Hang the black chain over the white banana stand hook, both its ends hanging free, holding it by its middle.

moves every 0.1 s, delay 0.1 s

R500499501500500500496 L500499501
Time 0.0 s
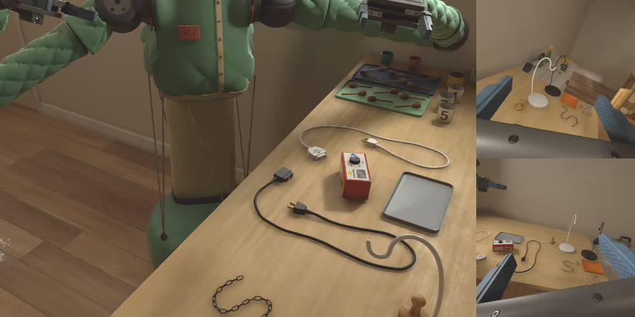C534 R418567478586508450458458420110e300656549 L572573469478507403403488521110e661620608

R504500496501500501500
R510501489503500502489
R518502480505501504500e510487472
R525503471507501505500e522490458
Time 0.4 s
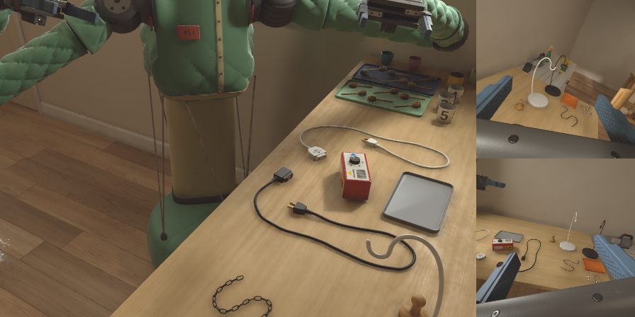C534 R423568472586513451459460418099e302652543 L572573469478507403403488521110e661620608

R530504466508501506493e529489452
R532505463509501507500e532486451 L500498502
R534505461510502507492
R534505461510502507500
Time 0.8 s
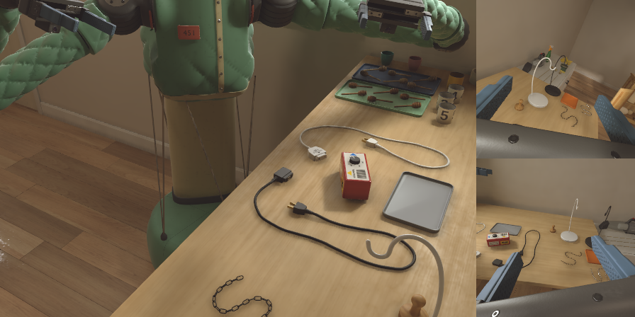C534 R436570456583528452461467414084e314646523 L572573469478507403403487521110e661620608

R535505460510501508492 L499498502
R534505460510501508500 L499499501
R534505460510502507492
R534505461510502507500
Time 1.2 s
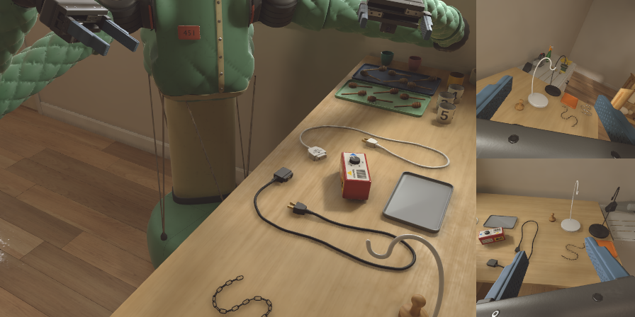C534 R451573438579544456463477410068e331638505 L572573469478507403403487521110e661620608

R534505461510502507492
R534505460510502507500
R533506460510502507493
R533507461510502507500
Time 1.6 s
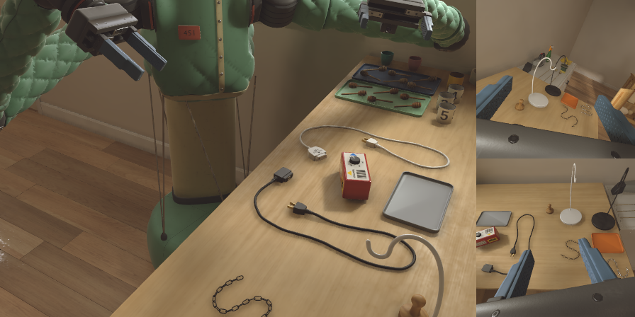C534 R467576420572558463463487408053e349629491 L572573469478507403403487521110e661620608

R532511462509501507493
R532517464509501507500e548489479
R530524467508502506495
R529532470506502505500
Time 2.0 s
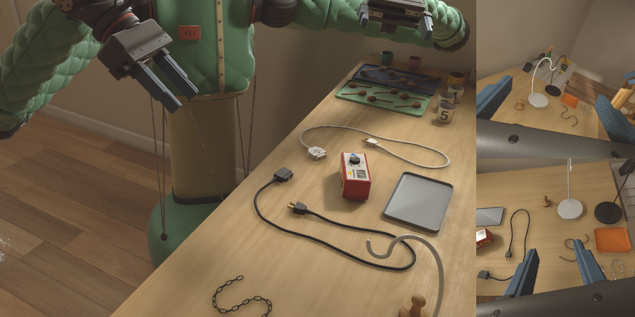C534 R481584405565570470462496407041e367623483 L572573469478507403403487521110e661620608

R525539474505501503500
R521544480504501502500
R518549485502501502496
R515549490
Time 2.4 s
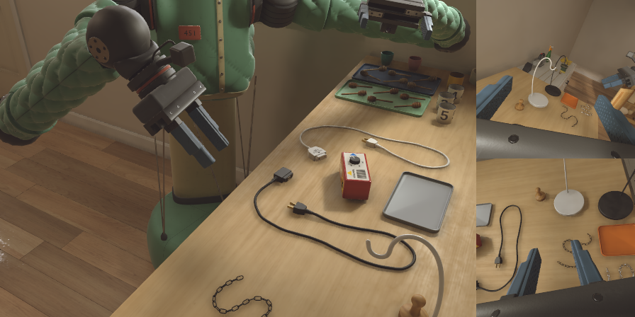C534 R491602395562574474461500408037e376627481 L572573469478507403403487521110e661620608

R514552493500500500500
R512552494e513531505
R511553494
R511553494
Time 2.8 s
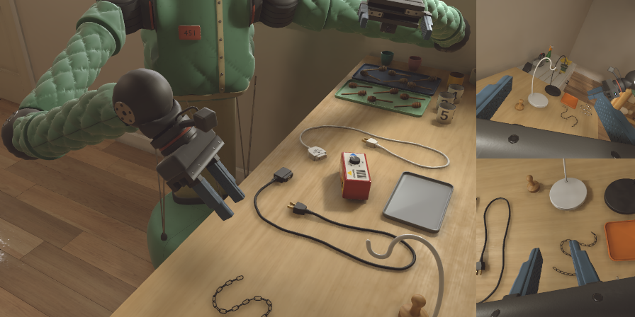C534 R497626392561575474462500408037e379639483 L572573469478507403403487521110e661620608

R511551494500500500497 L499498501
R512552494
R512549495
R511548495
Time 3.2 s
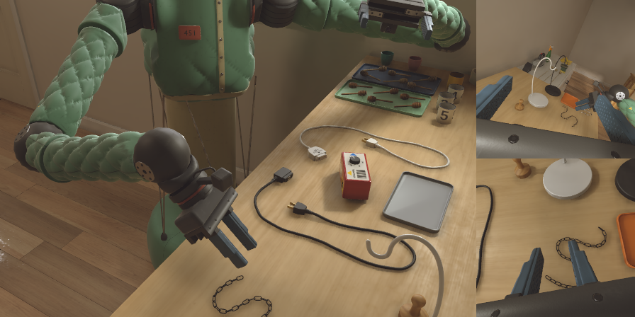C534 R502648389561575475462500408034e382649486 L572573469478507403403487521110e661619608

R508538495
R506529497
R503515499
R500506501
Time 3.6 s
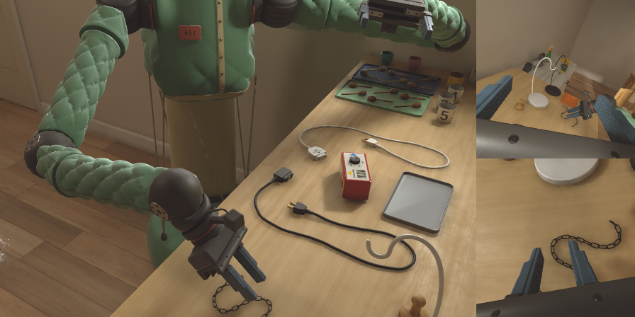C534 R506662387561575474462500408034e385654487 L572573469478507403403487521110e661619608

R499500501
hold
hold
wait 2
R498497502
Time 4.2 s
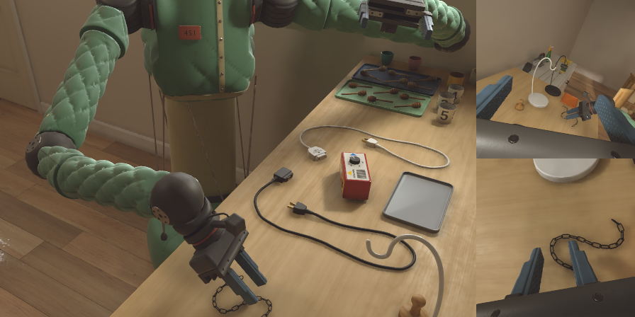C534 R506662387561575474462500408034e385654487 L572573469478507403403487521110e661619608

R498496502
hold
hold
hold
R499502502500501499495e508507501
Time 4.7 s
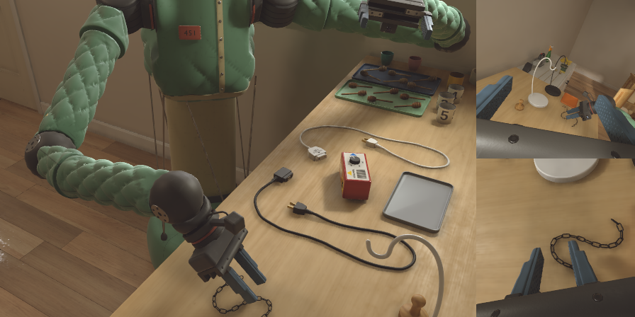C534 R505661387561575474462500408034e385654487 L572573469478507403403487521110e661620608

R500506502500503499490
R500509502
R500508501500502500496
R499508501
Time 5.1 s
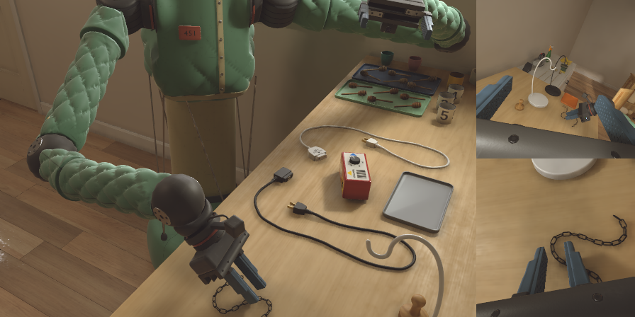C534 R506665388561574473459500409020e385657489 L572573469478507403403487521110e661620608

R499505501
R499502501
hold
R499501501500500500480
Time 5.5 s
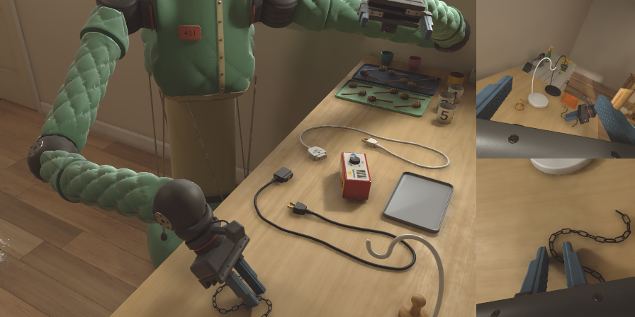C534 R506667388561574472458500409021e385658489 L572573469478507403403487521110e661620608

hold
hold
hold
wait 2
R499493502500501500500
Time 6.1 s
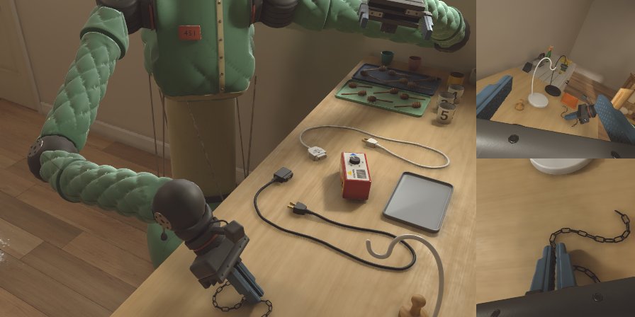C534 R506667388561574472458500409005e385658489 L572573469478507403403487521110e661620608

R499484501500502500500
R499472500500505500500
R500464501500508500500
R499457501500513500500
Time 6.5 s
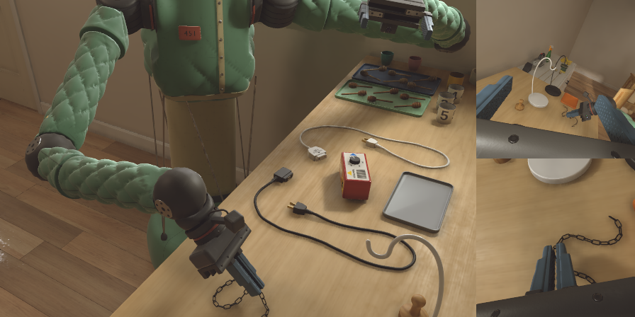C534 R506657387559574468452500412005e384653487 L572573469478507403403487521110e661620608

R499454500500516500500
R499450500500518500500
R499448500500519500500e514479490
R499450499499518500500e517479490
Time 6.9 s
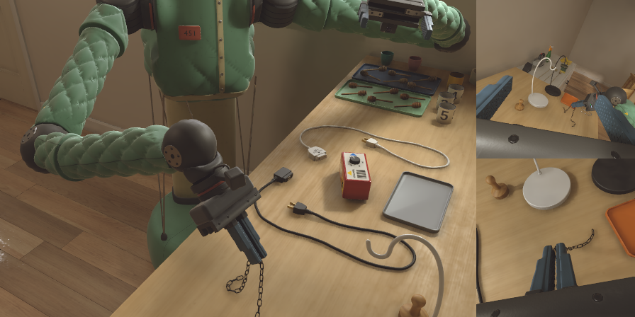C534 R506637387549574454431500428005e386644483 L572573469478507403403487521110e661620608

R500453498499518500500e518477490
R501457496500519500500e522476490
R503463494500519500500
R505468492499519500500
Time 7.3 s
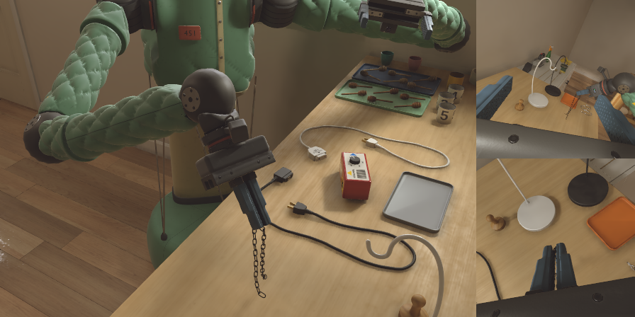C534 R507619385534574442414500449005e393634479 L572573469478507403403487521110e661620608

R507472491499519500500
R508476489499519500500
R510480487499519500500
R511484486499519500500
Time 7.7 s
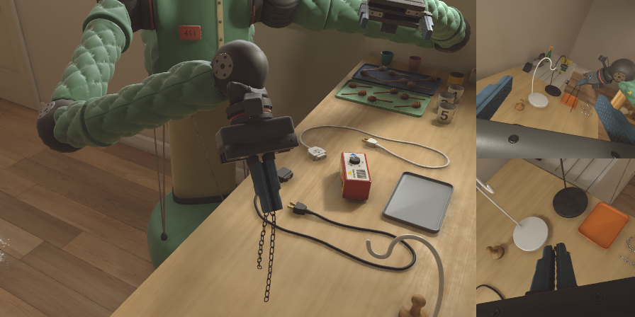C534 R511610380517573434403500475005e405625476 L572573469478507403403487521110e661620608

R512486486499519500500e534465495
R513487485499519500500e531455496
R513486484499518500500e539456498
R514489485499517500500e544464502
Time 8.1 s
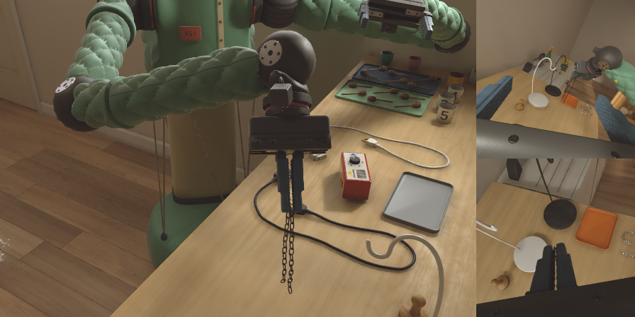C534 R517605373498573431400500503005e417608475 L573573469478507403403487521110e661620608

R517490486499516500500e550465505 Le499503497
R517493487499513500500e550469507
R518493488500511500500e552471511
R514495491500507500500e545479511
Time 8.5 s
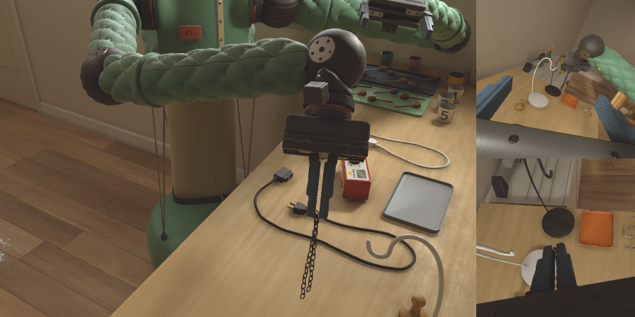C534 R524602366483572433403500524005e435594477 L573573469478507403403487521110e661620608

R510497495499504500500e537490509
R504500498
R501498500
R499498501500500499500 L498498501
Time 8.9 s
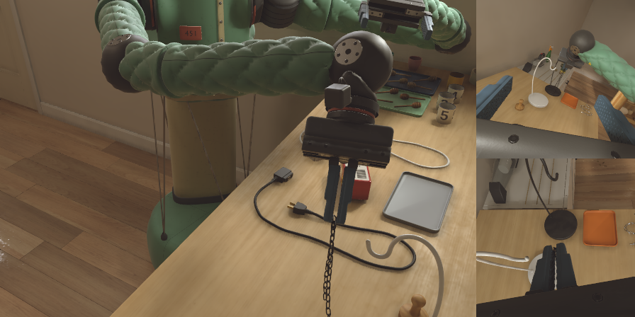C534 R527602364481572433404500527005e441591478 L572573469478507403403487521110e661620607

R499498502
hold
R500498502
R505498499499499500500
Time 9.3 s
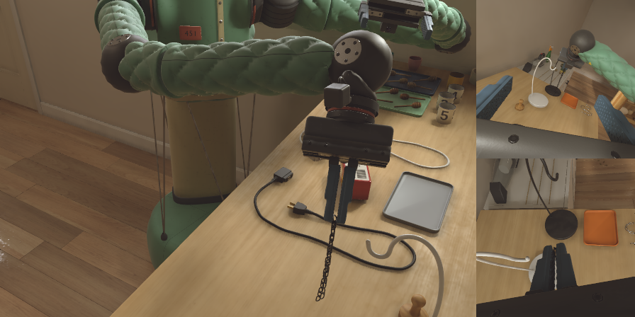C534 R528602364481572433404500527005e441591478 L573573469478507403403487521110e661620607

R512498495498498500500
R517498493498497500500
R519498492498497500500
R517499494e544488516
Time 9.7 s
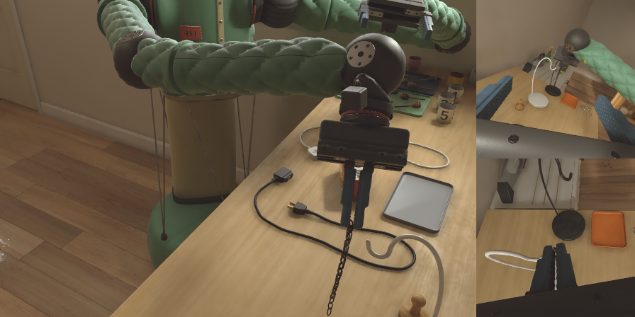C534 R535602361483570431403500524005e450589481 L572573469478507403403487521110e661620607

R513499496e544488517
R509497500499500500500
R509499507
R507501510
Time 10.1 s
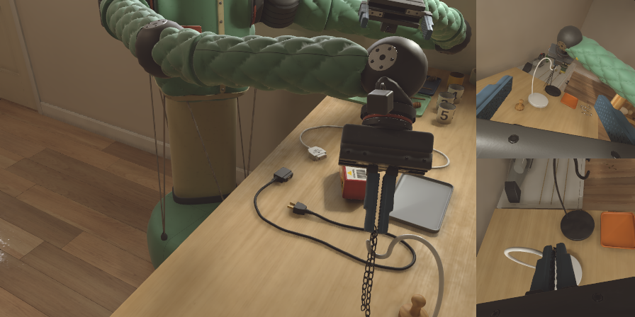C534 R540602360483570430403500524005e458586484 L572573469478507403403487521110e661620607

R506502511
R504505509
R502509506
R500510504
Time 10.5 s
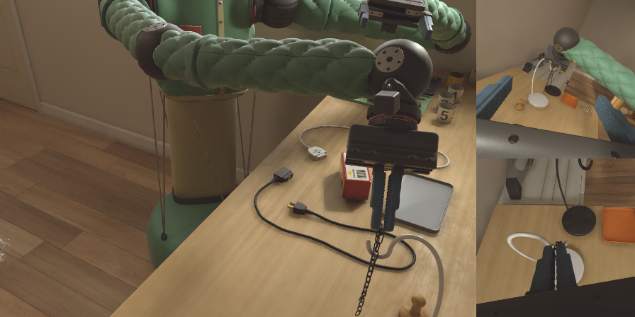C534 R543605363483570430403500524005e457588484 L572573469478507403403487521110e661620607

R499509502
R498505502
hold
hold
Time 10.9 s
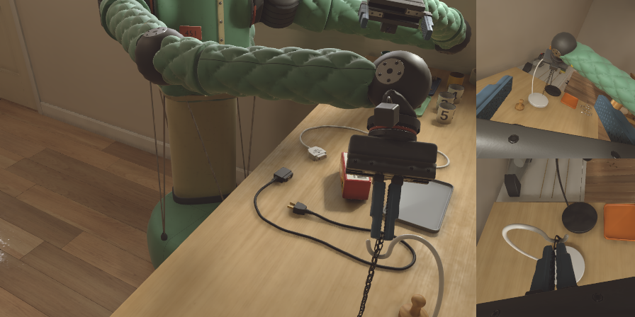C534 R544608363483570430403500524005e457589483 L572573469478507403403487521110e661620607

hold
hold
R498499502500500500519
hold
